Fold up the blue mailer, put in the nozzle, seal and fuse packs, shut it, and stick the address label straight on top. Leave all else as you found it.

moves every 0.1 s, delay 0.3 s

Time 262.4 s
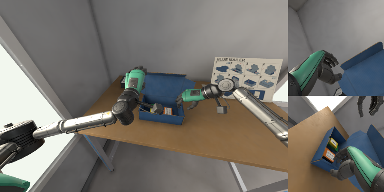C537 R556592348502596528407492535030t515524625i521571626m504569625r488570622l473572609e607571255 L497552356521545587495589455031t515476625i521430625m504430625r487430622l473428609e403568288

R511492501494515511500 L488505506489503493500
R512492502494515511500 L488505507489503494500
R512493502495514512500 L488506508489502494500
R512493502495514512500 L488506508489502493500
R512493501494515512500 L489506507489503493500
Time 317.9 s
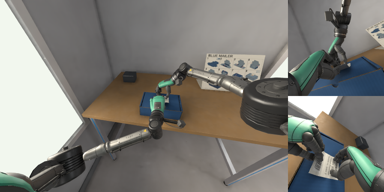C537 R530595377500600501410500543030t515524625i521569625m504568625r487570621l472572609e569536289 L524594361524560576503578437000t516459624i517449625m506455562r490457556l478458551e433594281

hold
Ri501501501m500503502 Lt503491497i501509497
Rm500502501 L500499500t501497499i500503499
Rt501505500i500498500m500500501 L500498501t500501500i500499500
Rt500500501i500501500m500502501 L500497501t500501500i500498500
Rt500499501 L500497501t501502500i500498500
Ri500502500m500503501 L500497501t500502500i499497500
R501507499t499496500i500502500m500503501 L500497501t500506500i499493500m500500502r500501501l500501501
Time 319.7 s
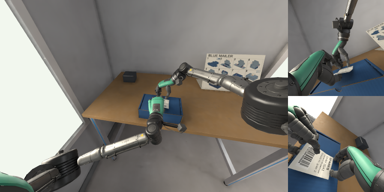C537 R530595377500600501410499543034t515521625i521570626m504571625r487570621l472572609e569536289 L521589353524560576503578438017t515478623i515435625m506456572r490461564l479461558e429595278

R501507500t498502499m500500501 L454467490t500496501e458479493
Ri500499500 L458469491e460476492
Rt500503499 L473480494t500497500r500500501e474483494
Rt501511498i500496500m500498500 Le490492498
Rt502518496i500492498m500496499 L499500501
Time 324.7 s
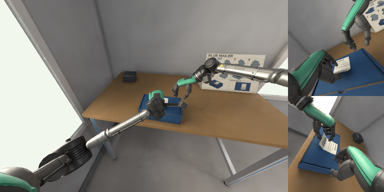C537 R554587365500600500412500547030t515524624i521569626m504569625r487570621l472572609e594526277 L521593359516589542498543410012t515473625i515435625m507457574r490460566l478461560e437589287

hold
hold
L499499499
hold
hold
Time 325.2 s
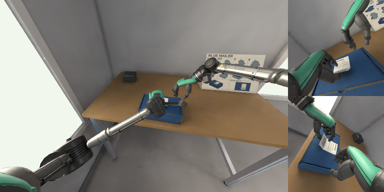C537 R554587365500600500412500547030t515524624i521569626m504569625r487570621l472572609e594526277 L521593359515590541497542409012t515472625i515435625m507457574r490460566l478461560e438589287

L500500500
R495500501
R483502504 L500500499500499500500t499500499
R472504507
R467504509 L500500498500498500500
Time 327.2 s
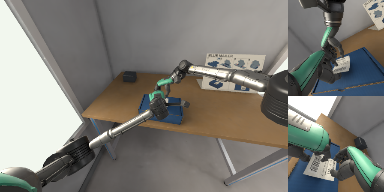C537 R528590373500600500412500547030t515524624i521569626m504569625r487570621l472572609e576530287 L521593357513590542502542409012t515473624i515435625m507457574r490460566l478461560e440590287

R521503494 L500501496511502498500i500504500
R523503493 L501501495512502497500i500504500
R522504493 L501501496512501497500
R522503493 L500501496512501497500i500504500e489503494
R522504493 L500501496512502497500i500504500
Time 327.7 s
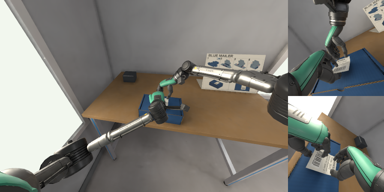C537 R533591372500600500412500547030t515524624i521569626m504569625r487570621l472572609e580530285 L521593357515586549502549413010t515472624i515438625m507457574r490460566l478461560e437591285

R522503493 L500502496512502497500i500504500
R522504493500500500500 L500501497512501497500i500504500
R522503493 L500501497512501497500i500505500
R517503494 L500501497509501498500
Lt500496499i500502499
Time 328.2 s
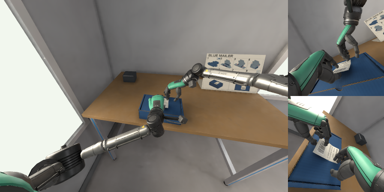C537 R544594368500600500412500547030t515524624i521569626m504569625r487570621l472572609e589530281 L522593356520573566502567426007t515472624i516443625m506457574r490460566l478461560e432593281

Lt501491498i501505497m500500498r500500498l501500498
Lt502487496i502509495m500500497r500500497l501500497
Lt501487497i502510496m500500497r500500497
Lm500500497r500500497l501500497
Lt500493498m500500497r500500497
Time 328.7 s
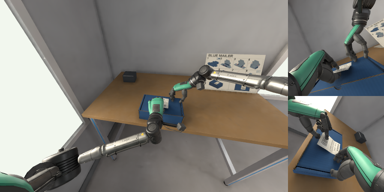C537 R551595366500600500412500547030t515524624i521569626m504569625r487570621l472572609e593530279 L522593355523563574503575434001t515468624i517449624m506456574r490460566l478461559e430594279

R500501500 Lt500492497i501510496m500500497r500500497l501500498
R500503500 Lm500500497r500500497l500500498
R500504500 Lm500500497l500500498
R500504500 Lt501491497m500500497r500499497l500500498
R500506499m500501500 L500500500
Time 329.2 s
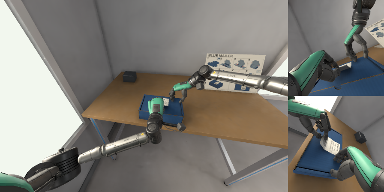C537 R550595366500600500412500547030t515524624i521569626m504569625r487570621l472572609e593530279 L522593355523564574503575434000t516463623i517452624m507456569r490460561l479461555e430594279

Lt501490497m500500497l500499498
hold
Rm500502501 Lm500499498r499499499
hold
hold
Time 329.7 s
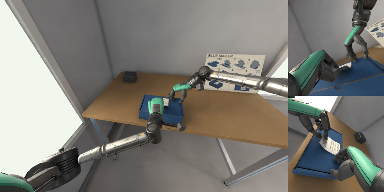C537 R550596366500600501412499547029t515524624i521569625m504568625r487570621l472572609e593531279 L522593355523563574503575434000t515463623i517453624m507456565r491460558l479460552e430594280

R499496500i500501500m500502501 Li502510496r500499499l500499499
R495487501
R483487505
R472494507 L500499499500499500500
R467501508m500499500
R466502509 L501500500500499500500
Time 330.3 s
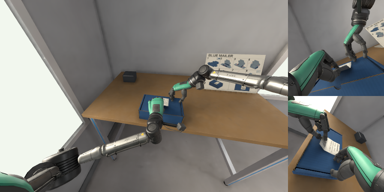C537 R549594366500600500412500547030t515524624i521569625m504570626r487570621l472572609e592530279 L522594355523564574503575434000t516463623i518453624m507455563r490458556l478459551e430594279

R467502509 L501500500500499500500
R469503508501499500500 L501500499500498500500
R480508504
R491512501
R499509500
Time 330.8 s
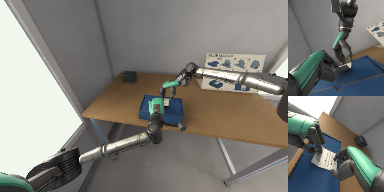C537 R534593370500600500412500547030t515524624i521570625m504569626r487570621l472572609e582530284 L522593355522563574504575434000t516463623i518453624m507455563r490458556l478459551e431595279

L501499500
R501505499499500500500
Rm500502500
hold
R501506499m500503501
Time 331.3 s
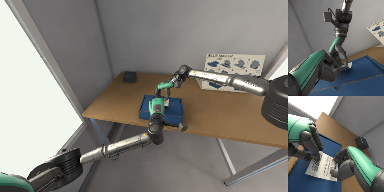C537 R528595372500600501411500546029t515524624i521569625m504568625r487570621l472572609e578532287 L522594355521563574505575434000t516463623i518453624m507455563r490458556l478459551e432595279

R501508500
R501510500t500500501i500500501
R501512499
R501513499m500503502
R501514499 Lt502490497i501511495r500499500
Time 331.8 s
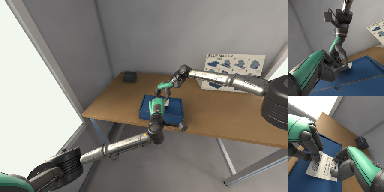C537 R528595372500600500411499546030t515524624i521569625m504569625r487570621l472572609e577533287 L522593355521563574505575434000t516463623i518453624m507455563r490458556l478459551e432595280

R501515499
Rt501501500i500501500
R502515499
hold
hold
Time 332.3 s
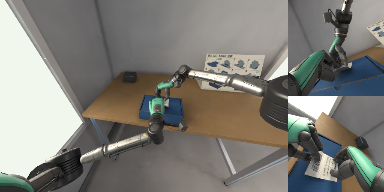C537 R528595373500600501411499546030t515524625i521568626m504569625r487570621l472572609e577533287 L522593355521563575505575435000t515463623i517453624m507455563r490457556l478459551e432595280

Ri500501500
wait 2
Rt501501500i500501500m499503502 L500500502497500501500t501495499i501505498
L500500503493501502500t499500500i500501500
L501499504490501502500t500501500i500499500
Ri500502500 L501499505488500503500t500502500i500498500e505495508
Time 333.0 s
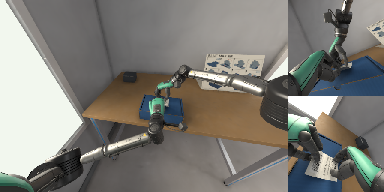C537 R528595373500600501411499546030t515524625i521569625m504569625r487570621l472572609e577533287 L522593355521564574505575434000t515463623i517453624m507455563r490457556l478459551e432595280

L501499505487500503500t501502500i500497500e507494509
L500499505487500503500t500503500i499497500e507494509
Rt502501500m500504502 L501500504488500503500t500509500i498487501m500501504r500501502l500500502
L501499505488500503500t500511500i498487501m500501507r500502506l500501503
Rt502502500i500499500 L501500505488500502500t500512500i499488501m500500505r500501505l501502506
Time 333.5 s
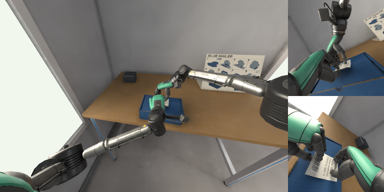C537 R528595373500600501411499546031t514524624i521570625m504569625r487570621l472572609e577533287 L522593356518577561502562421000t515466624i517450624m507455563r490457556l478459551e434593283

Rm500504502 L501498505488500502500t500509501m500500502r500501503l500501504
Rt502502500 L501499502490500502500t500507501m500500502r500500502
L499500499t500500501i499498500r500500502l500500502
L499501498t500494500m500499503r500500502
L499502497t500492500m500500502r500500502
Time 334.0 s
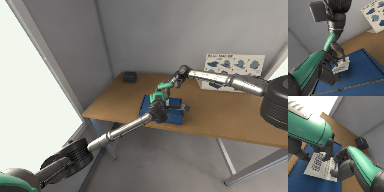C537 R528595373500600501411499546031t515524624i521570625m504569625r487570621l472572609e577533287 L523593357515589544500544410017t515479624i516436625m507456569r490459561l478460556e438591286

Ri500498500 L499502497t500494500m499500502r500500502l500500502
Rt502502500 L499502497m499500502r500500502
L499501497l501500501
Rm500504503 L499501497m500500502r500501501l501500501
L499502497
